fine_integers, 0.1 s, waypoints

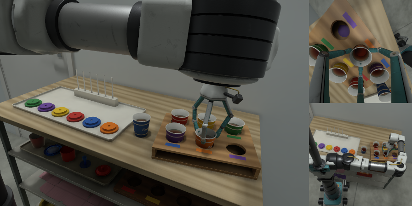R 321 -622 84, 0 0 -100, -31 95 0, 61, tips 0 -36 199, 32 18 199, -32 19 199. Base. Camera -289 -568 478, 88 19 -43, 23 -97 5
32096,-62157,8393,-5003,30994,33,6071,0,-3616,19907,3234,1836,19907,-3183,1870,19917,0,0,0

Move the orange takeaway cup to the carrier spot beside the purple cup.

32103,-62146,8301,-5004,30983,-36,6680,0,-3963,19901,3518,2023,19906,-3498,2023,19905,-7,-101,1
